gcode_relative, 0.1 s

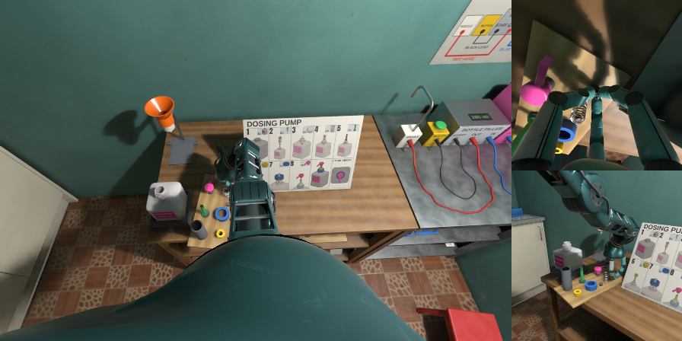R 543 173 34, 0 0 -100, 3 -100 0, 8, tips 0 -12 152, 11 6 152, -11 6 152. Base. Head 8 58. Camera 98 10 878, 52 7 -85, 14 -99 0

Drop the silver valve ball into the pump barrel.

G91 G1 X0.1 Y0.0 Z9.9 A0.1 B-0.5 C0.0 S0.0
